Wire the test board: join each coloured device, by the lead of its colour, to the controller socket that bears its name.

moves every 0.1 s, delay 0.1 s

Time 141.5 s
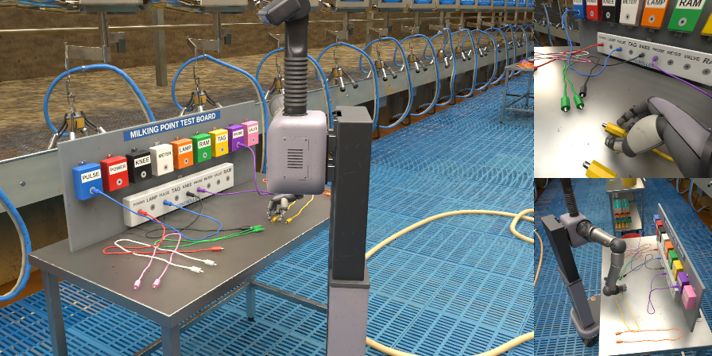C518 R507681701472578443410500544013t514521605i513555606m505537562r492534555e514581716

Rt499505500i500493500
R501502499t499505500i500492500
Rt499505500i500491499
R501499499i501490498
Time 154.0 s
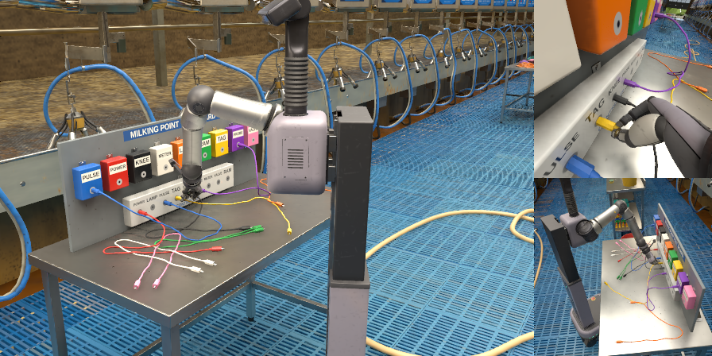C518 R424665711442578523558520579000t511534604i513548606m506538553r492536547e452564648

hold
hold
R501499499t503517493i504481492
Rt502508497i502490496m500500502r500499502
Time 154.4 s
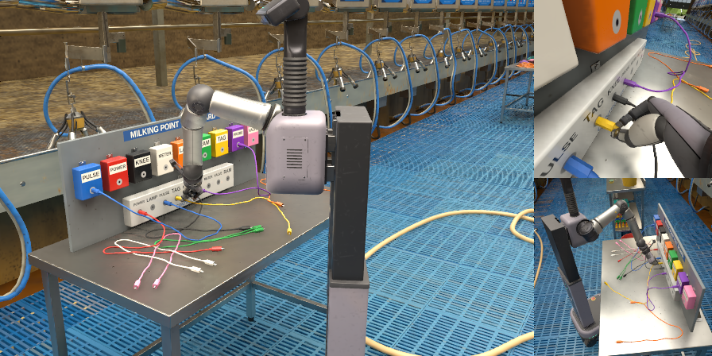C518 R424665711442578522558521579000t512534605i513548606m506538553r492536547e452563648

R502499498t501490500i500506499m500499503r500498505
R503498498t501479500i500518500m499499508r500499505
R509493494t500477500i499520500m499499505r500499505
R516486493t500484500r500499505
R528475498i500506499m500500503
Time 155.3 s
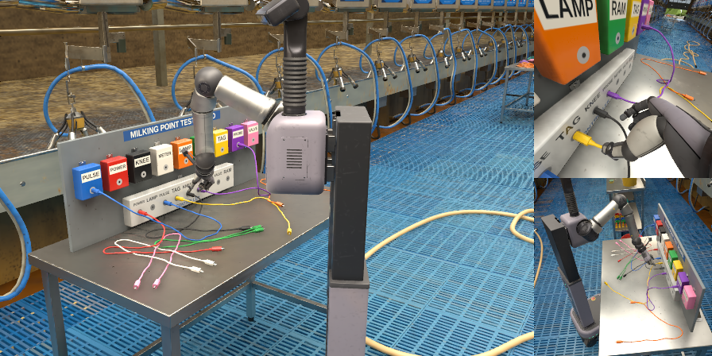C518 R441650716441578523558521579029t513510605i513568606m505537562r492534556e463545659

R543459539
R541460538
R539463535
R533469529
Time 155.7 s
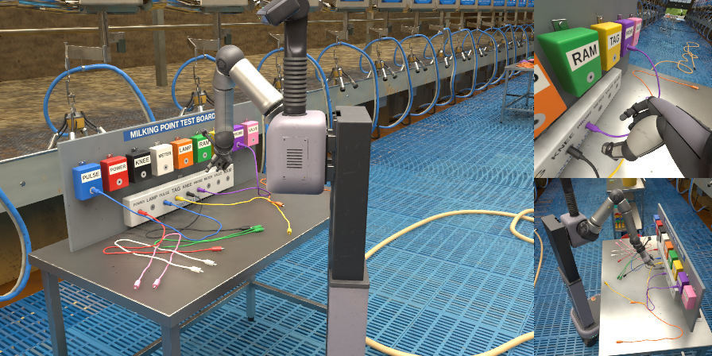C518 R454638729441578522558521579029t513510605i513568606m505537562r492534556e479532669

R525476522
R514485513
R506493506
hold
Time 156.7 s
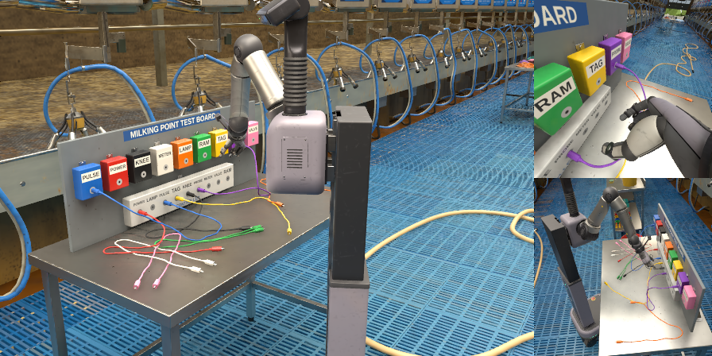C518 R463630737441578522558521579029t513510605i513568606m505537562r492534556e487528672

R499499499
hold
hold
hold
B500499499
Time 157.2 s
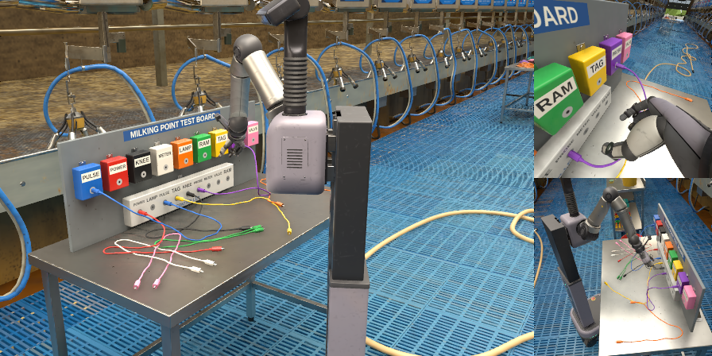C518 R463630737442578522558521579029t513510605i513568606m505537562r492534556e486528671

B500493495
B500481487
B500467478
B499454470
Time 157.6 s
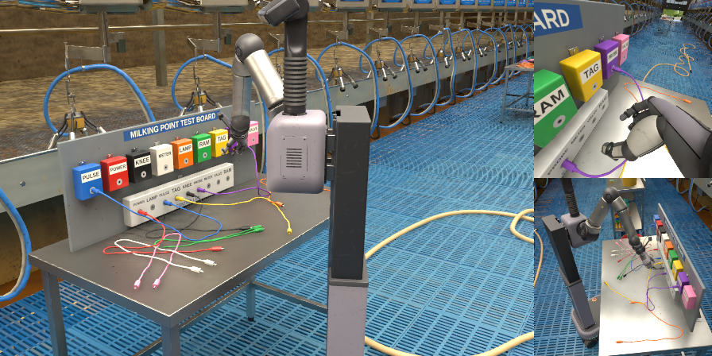C518 R468629745442578525561520577029t513510605i513568606m505537562r492534556e490528681

B499446464
B499441461
B499440460
B498442461
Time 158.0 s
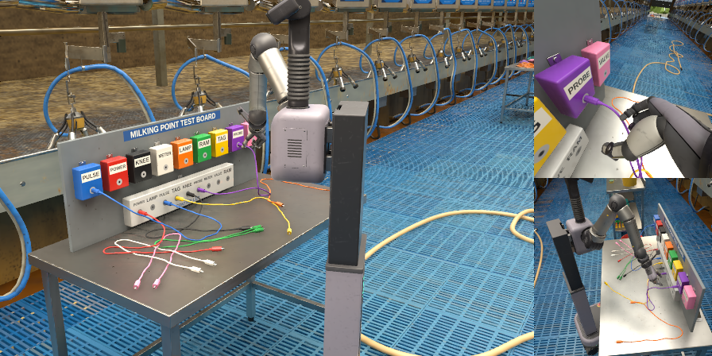C518 R489630778446578531569521569029t513510605i513568606m505537562r492534556e502528710

B498447464
B499455470
B500466477
B500479485
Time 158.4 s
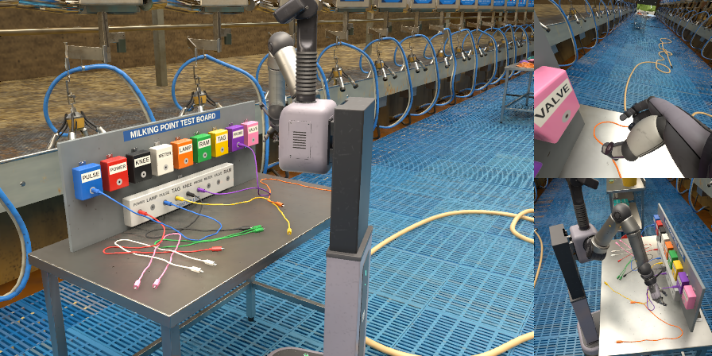C518 R510630803449578536576521562029t513510605i513568606m505537562r492534556e515528732

hold
hold
hold
hold
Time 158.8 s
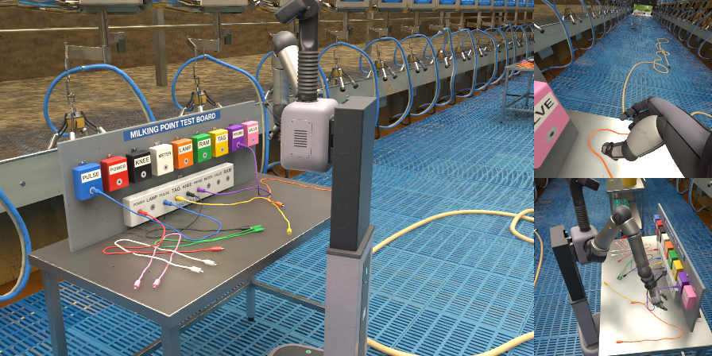C518 R510629802449578537576520562029t513510605i513568606m505537562r492534556e517528734

hold
hold
hold
R499498497
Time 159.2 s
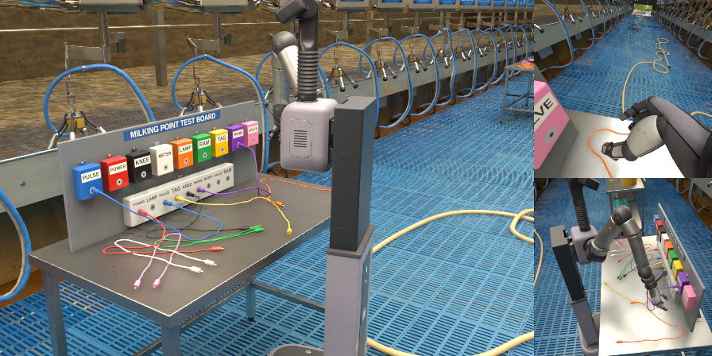C518 R510630803449578537576521562029t513510605i513568606m505537562r492534556e517528735

hold
hold
hold
hold
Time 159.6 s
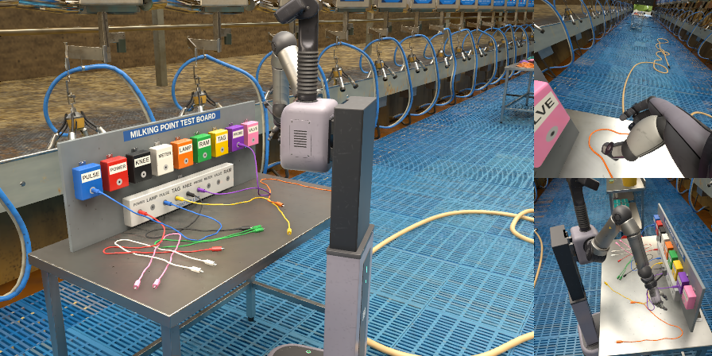C518 R510630803449578537576521562029t513510605i513568606m505537562r492534556e517528734

R500499502501501501500
R499497508503504503500
R500496518506509506500e503505510
R501494528510514509500e505508516
R506493536513520511500e508511522
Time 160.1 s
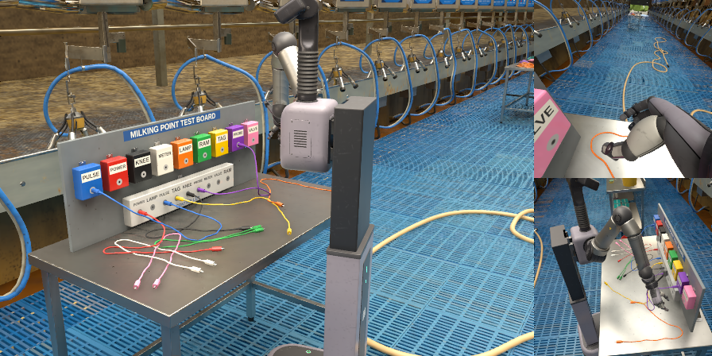C518 R510629808448574544579522557029t513510605i513568606m505537562r492534556e518530738

R513492543516526513500e510515527
R523493546517533515500e513519530
R534496545518539515500e515523533
R547500539517546515500e518527535
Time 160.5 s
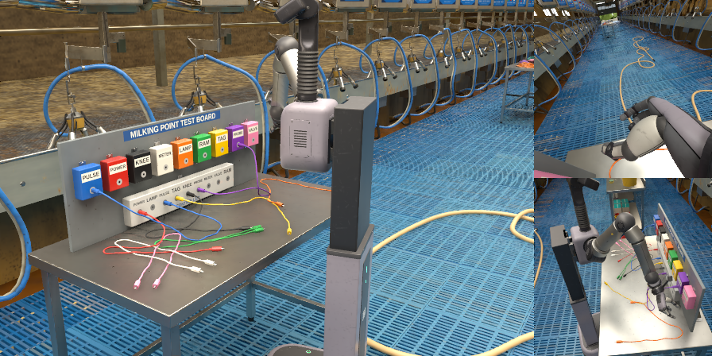C518 R516626825458554573591527533029t513510605i513568606m505537562r492534556e522536748

R560507528516552513500e520531535
R569515513513557512500e523535535
R574524496509562510500e525539533
R574532477504565509500e527541530
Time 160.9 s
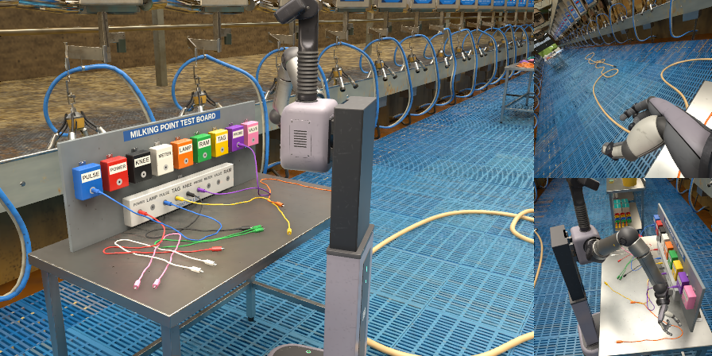C518 R543630834516534593585542470029t513511605i513568606m505537562r492534556e530548760

R567538460498566508500
R555541447492566508500
R540540439487564509500
R526537436484561510500e530543514
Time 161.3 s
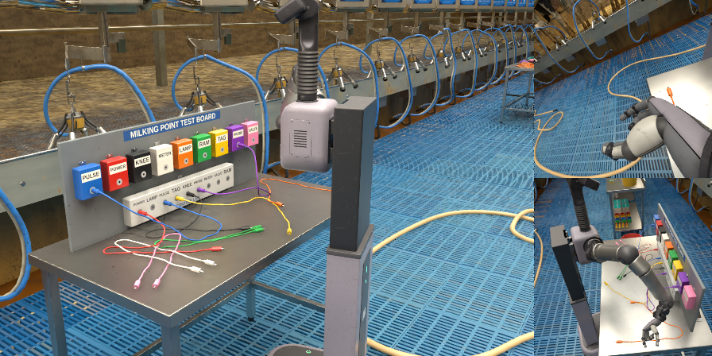C518 R564643820570541559540545421029t513511605i513568606m505537562r492534556e541563768

R512531439482556511500e527539509
R501524446481551512500e526538506
R495517455481545513500e526535503
R492511464483538513500e524532502
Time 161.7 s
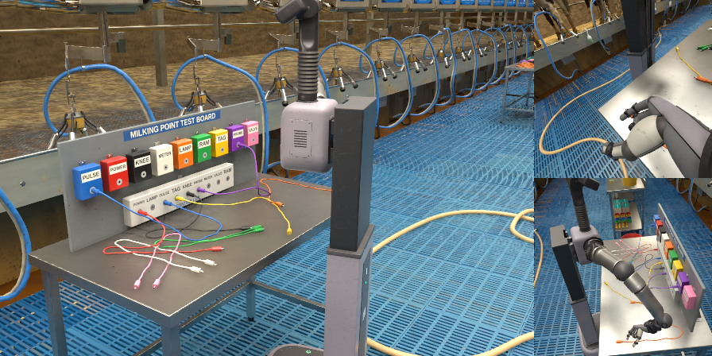C518 R569655795579559486467523409029t513511605i513568606m505537562r492534556e551576771

R491506473486531512500e521525499
R492503481489524510500e515520499
R494500487492517508500
R496499492495510505500
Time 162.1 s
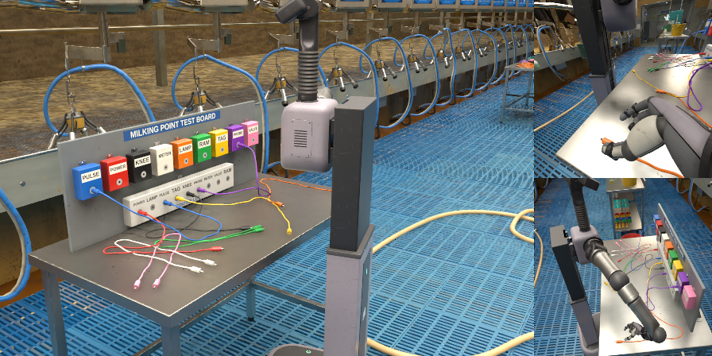C518 R566657787562564455438505421029t513511605i513568606m505537562r492534556e556583770

hold
hold
hold
R500499499500500500500
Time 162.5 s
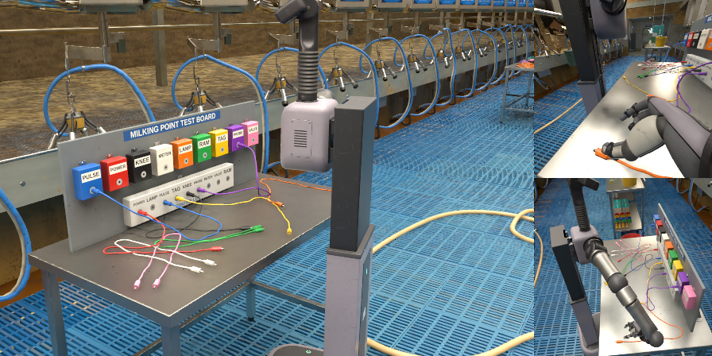C518 R565657785557564449434500425029t513511605i513568606m505537562r492534556e557584770

hold
R495496502
R487489507501500501500
R484493509502500502500
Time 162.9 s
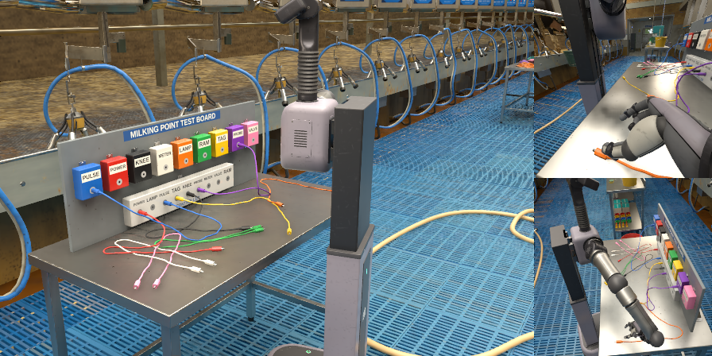C518 R563656787557565449434500425029t513511605i513568606m505537562r492534556e557584770

R487506506503500504500
R500524497504501504500
R514538488504501504500
R520541484
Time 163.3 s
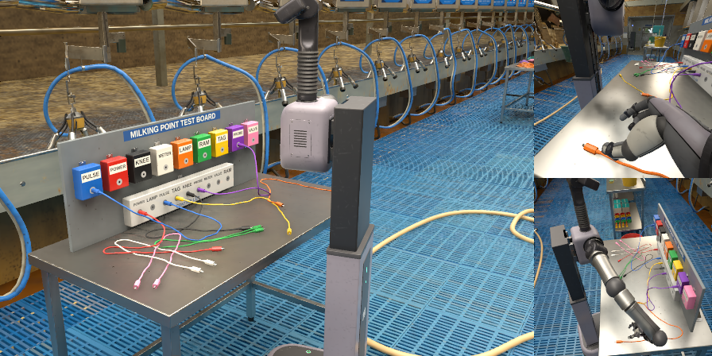C518 R562663787554569452433500426029t513511605i513568606m505537562r492534556e563591768

R517535485
R510523490501500501500
R504511494
hold
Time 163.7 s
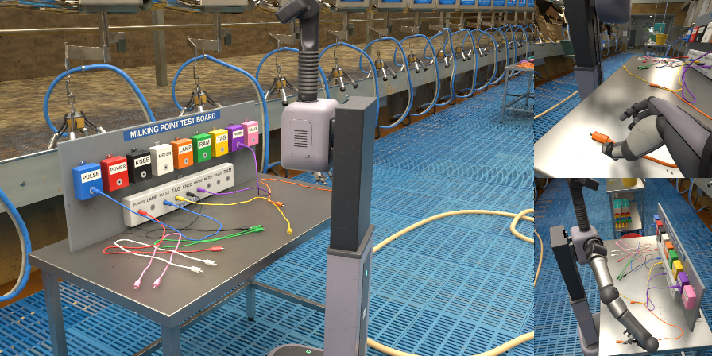C518 R567673783552571452433500426029t513511605i513568606m505537562r492534556e568600765

hold
hold
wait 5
R504505495t500505500i500495500
R508511492500499500500
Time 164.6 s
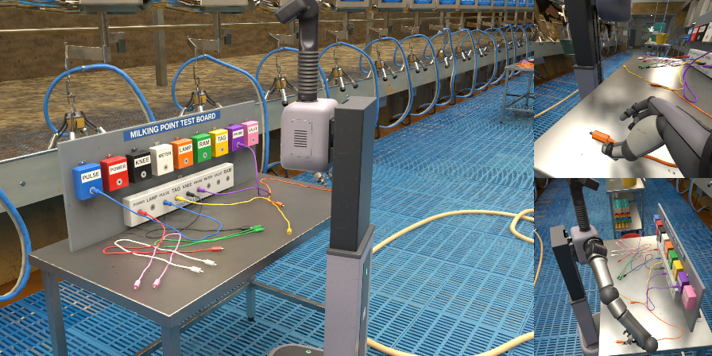C518 R568674783552571452433500426026t513513605i513566606m505537562r492534556e568600765

R511516490t500505500i500495500
R512517490t500505500i500494500
R510515491t500505500i500494500
R508511493t500505500i500494500
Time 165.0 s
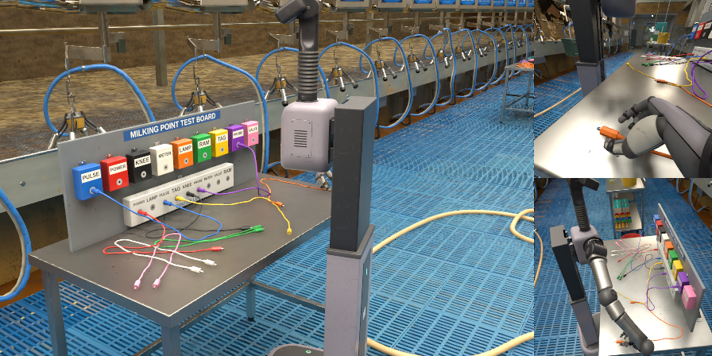C518 R571680780553571453434499425018t513518605i513560606m505537562r492534556e570604763

R504506496t500505500i500493500
Rt500506500i500493500
Rt499505500i500493500
Rt499506499i501492499
